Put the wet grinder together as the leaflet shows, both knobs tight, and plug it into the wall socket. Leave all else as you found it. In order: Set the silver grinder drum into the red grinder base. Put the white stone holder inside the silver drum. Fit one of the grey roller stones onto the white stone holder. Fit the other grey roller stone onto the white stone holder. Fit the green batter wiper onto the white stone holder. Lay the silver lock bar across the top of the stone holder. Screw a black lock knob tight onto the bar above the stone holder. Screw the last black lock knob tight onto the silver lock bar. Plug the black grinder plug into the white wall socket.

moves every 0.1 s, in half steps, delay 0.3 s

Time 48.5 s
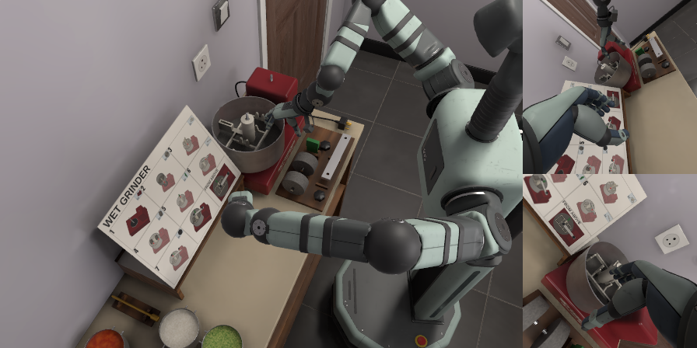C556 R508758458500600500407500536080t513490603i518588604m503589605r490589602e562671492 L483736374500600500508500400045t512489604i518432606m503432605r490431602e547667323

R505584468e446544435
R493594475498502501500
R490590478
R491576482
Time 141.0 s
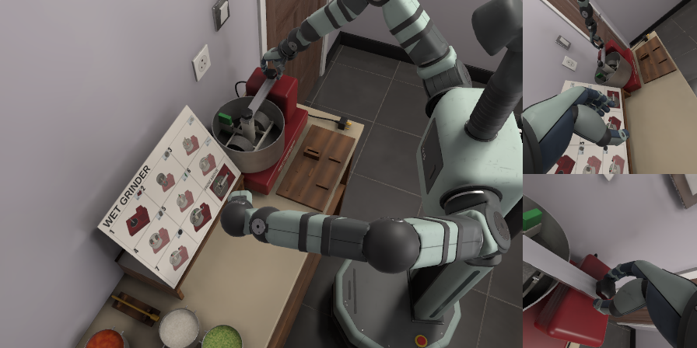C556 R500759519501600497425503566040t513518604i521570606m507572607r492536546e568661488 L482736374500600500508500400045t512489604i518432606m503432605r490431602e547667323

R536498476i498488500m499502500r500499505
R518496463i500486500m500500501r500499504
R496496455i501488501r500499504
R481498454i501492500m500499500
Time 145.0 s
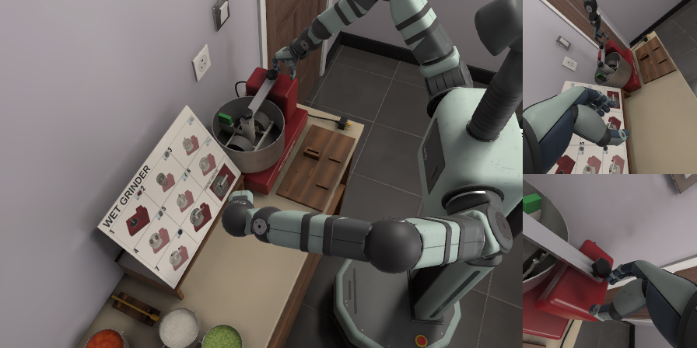C556 R509760521503600497426504567048t513508604i518566605m505571606r492534555e572658490 L483736374500600500508500400045t512489604i518432606m503432605r490431602e547667323

R481498449i503502501
R468500459i503505500
R457500465i503507500
R449502478i502507500m504506500
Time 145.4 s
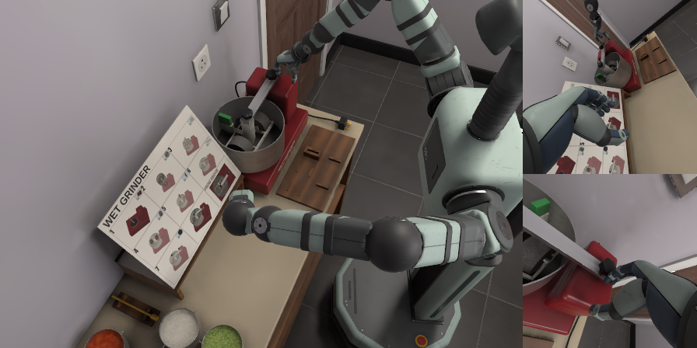C556 R510759516502600497426504567045t513508604i519562605m505571605r492534555e572657487 L483736374500600500508500400045t512489604i518432606m503432605r490431602e547667323

R447504496i500504500m504513501
R458504520i498502500m504520503
R478506540m503522503
R504506545m501515501
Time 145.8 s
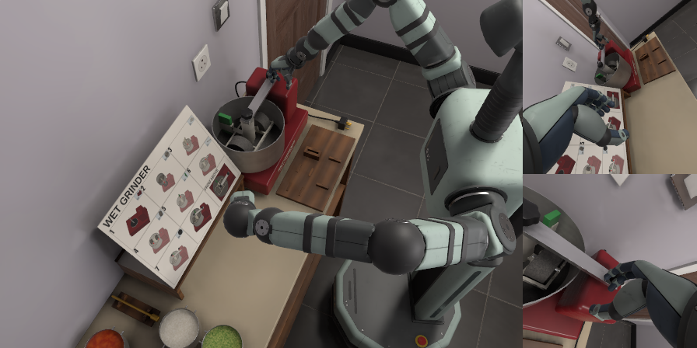C556 R504759509502600496426504567041t513508604i522570606m504555602r492534555e568658483 L483736373499600500508500400045t512489604i518432606m503432605r490431602e547667323

R521500541
R533494531m499502499
R537496520m498494500
R541498508i498494500m498491500e521494518
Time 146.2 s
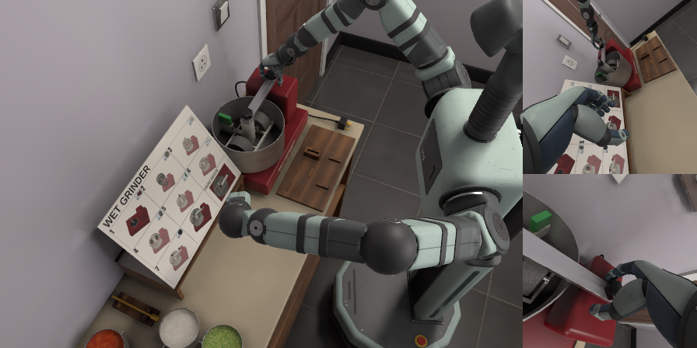C556 R499761517503600496425505566054t513508604i520571606m508579606r492534555e566661485 L482736374500600500508500400045t512489604i518432606m503432605r490431602e547667323

R539498496i497489500
R528496490i498485500
Ri499484500
Ri500486500m500499500
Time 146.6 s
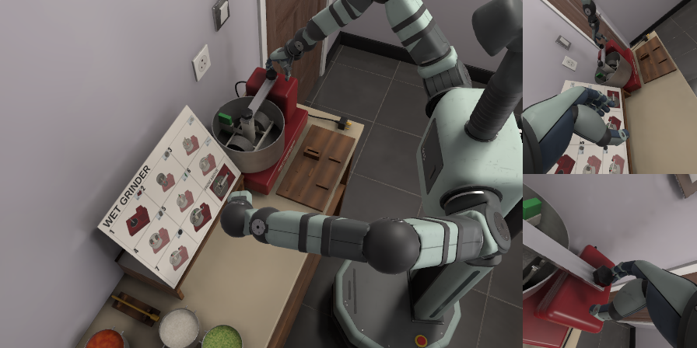C556 R506760521502600497425504566056t513508604i521581605m506574606r492534555e570660490 L482736374500600500508500400045t512489604i518432606m503432605r490431602e547667323

R497498491i501490500
hold
Ri502497500
R498500490i502499500
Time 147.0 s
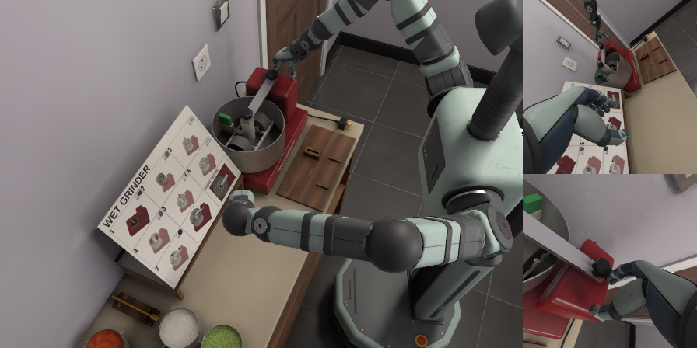C556 R509760521502600496425504567048t513508604i518567605m506571606r492534555e572659490 L483736374500600500508500400045t512489604i518432605m503432605r490431602e547667323

R502500478i503501501
R504498464i503502501
R495498453i503502501
R481498449i504503500
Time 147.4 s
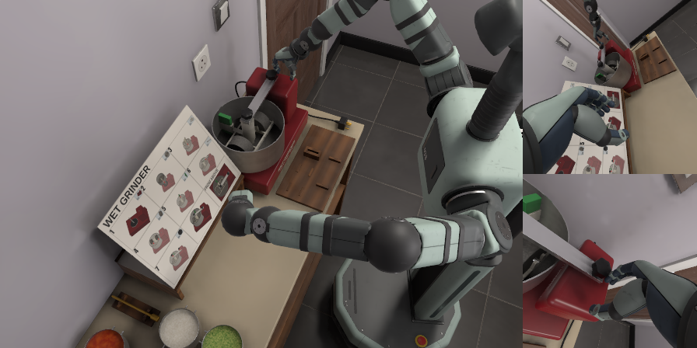C556 R509760521502600497426504567047t513508604i518565605m505571606r492534555e572659490 L483736375500600500508500400045t512489604i518432606m503432605r490431602e547667323

R467500457i504506500
R455502465i503507500
R447502479i502507500m502507501
R448504498i499503500m502515502
